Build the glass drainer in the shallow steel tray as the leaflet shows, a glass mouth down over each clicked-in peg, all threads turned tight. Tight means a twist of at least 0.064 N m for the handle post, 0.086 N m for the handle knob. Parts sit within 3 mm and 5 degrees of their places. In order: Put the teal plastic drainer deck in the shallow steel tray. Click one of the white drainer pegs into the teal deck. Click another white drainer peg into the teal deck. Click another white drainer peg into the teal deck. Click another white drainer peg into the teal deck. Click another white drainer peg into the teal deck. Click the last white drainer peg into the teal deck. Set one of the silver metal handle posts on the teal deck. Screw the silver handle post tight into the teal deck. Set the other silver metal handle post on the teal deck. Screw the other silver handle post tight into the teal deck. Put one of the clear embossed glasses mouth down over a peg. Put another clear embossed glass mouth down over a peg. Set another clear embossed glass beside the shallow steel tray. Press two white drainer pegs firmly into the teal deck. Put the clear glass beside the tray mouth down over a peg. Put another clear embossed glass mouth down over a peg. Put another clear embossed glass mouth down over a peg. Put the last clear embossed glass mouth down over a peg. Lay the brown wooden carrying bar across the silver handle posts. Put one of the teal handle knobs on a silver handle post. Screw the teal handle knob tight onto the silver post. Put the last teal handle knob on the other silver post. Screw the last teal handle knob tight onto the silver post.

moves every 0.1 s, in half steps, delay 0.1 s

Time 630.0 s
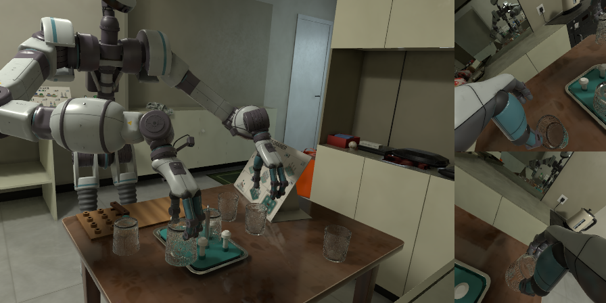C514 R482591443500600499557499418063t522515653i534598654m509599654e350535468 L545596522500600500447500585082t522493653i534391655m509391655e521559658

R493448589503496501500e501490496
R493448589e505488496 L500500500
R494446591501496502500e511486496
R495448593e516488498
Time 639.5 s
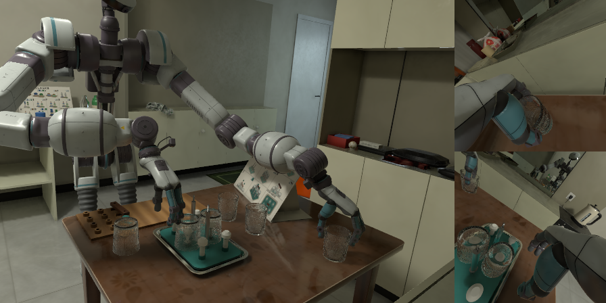C514 R465605478498600500561501421081t521507653i534609654m509609655e337545471 L601620488501600500405500530072t522490654i534397655m509398655e514562596

Lt501476498i499508499m500509498
Lt501475498i499509499m499510498
Lt501475497i499512499m499513497
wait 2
R502492493507504491500t500497500i499504500m500504500 L497476499e509492507
R505484483516506484500t500495500i499505500m500506500 L495456498498500501500
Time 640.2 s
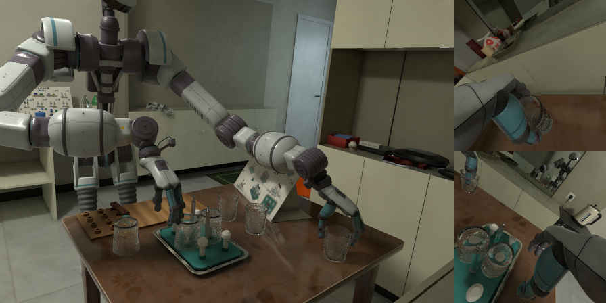C514 R465605478499600500561501421082t521507653i534609654m509609655e336545471 L601620488500600501405500530069t522487653i533397655m508398654e515561597

R507474472524508477500 L486448496495502504500
R508470468532510470500i500502500 L473458495489502512500
R508468463535512466500e444504505 L450462490482504521500
R509464461536512464500e445504507 L431458486475506530500
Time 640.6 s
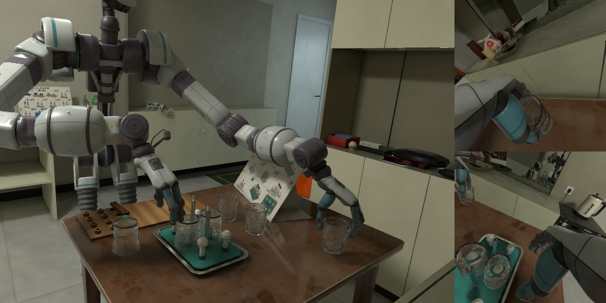C514 R468599473518597518556505417091t521502653i533614654m509614655e326545472 L596610487495600495405497531069t522487653i533397655m508398654e516562601

R512464462538512463500e449510512 L422456483470508534500
R512466462540514463500e454514514 L417458483468508537500
R512466462539514461500e460516514 L415458481467506537500
R512468462537514461500 L413460482467506537500
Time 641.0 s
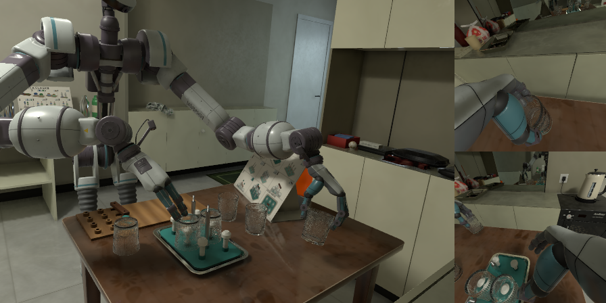C514 R471591466544580540551515415092t521502653i533614654m509614655e317547474 L577601483470592475410481539069t522487653i533397655m508399654e513568608

R511470464537514461500 L413460482468508537500
R513468464537514461500 L414458479468508537500
R513470464538514463500 L412460480467508537500
R513472466538514463500 L412464480467508537500
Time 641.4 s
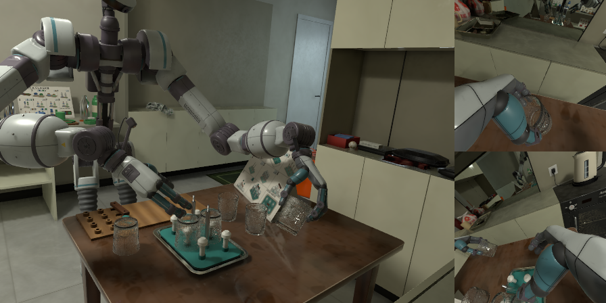C514 R475582459567552553548524416092t521502653i533614654m509614655e313552478 L557592479446574458419469550069t521487653i533397655m508399654e506577612

R514472467538514463500e498528518 L412464480468508537500
R515474469538512463500 L412462478468506537500
R514478474536512464500 L409464477467506537500
R512486481532512470500 L409466477467508537500
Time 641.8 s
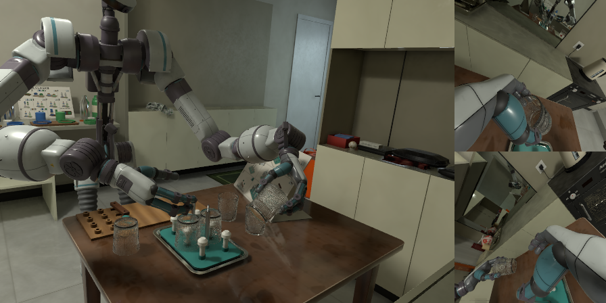C514 R479575452581517556548534419092t521502653i533614654m509614655e314560482 L537583474428546448431462562069t521487653i533397655m508399654e495586611

R519490493519508481500 L412466478468508537500
R527490505507504491500 L414466479470508534500
R521494505 L428474481473506531500
R508500504 L442480485479504524500
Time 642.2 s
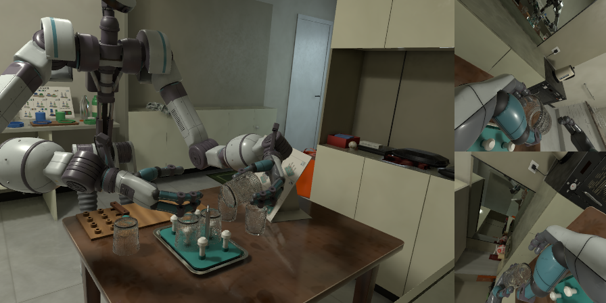C514 R484571451585500553549538421092t521502653i533614654m509614655e318564485 L518574470417514446445461574069t521487653i533397655m508399654e481594608

L460486489485504518500
L475490494491502512500
L489496498
hold
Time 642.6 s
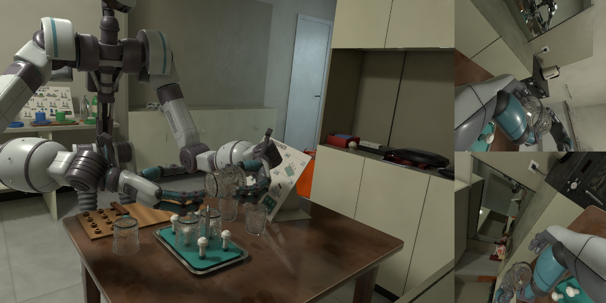C514 R484571451585500553549538421092t521502653i533614654m509614655e318564485 L510571468415500447451462578069t521487653i533397655m508399654e475597606

L500500500498500501500
hold
hold
hold
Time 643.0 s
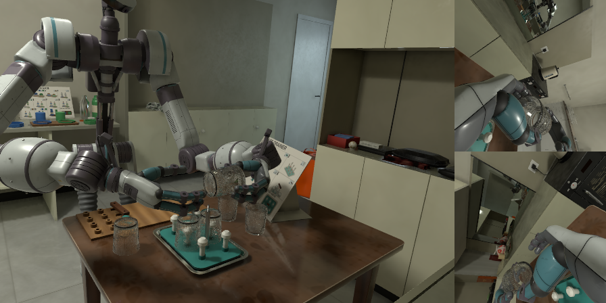C514 R484571451585500553549538421092t521502653i533614654m509614655e318564485 L510571468415500447451463579069t521487653i533397655m508399654e475597606

hold
R512502517500502500500
R524504532499504503500
R534502537e518490490
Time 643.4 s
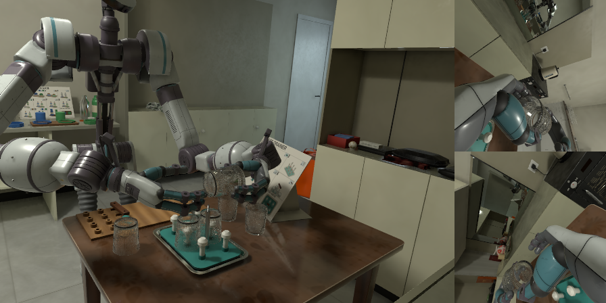C514 R486572454586501552547538421092t521502653i533614654m509615655e319564484 L510571468415500447451463579069t521487653i533397655m508399654e475597606

R536498530e525500498
R534502524e529510505
R528502518e525512506
R517500511e514508504
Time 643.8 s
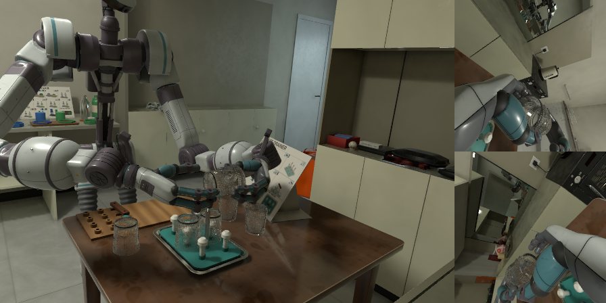C514 R494572459586501551547538420092t521502653i533614654m509615655e324565484 L510571468415500447451463579069t521487653i533397655m508399654e475597606

Re505504502
hold
Rt500501500i500498500m500498500
Rt500505500i500494500m500495500
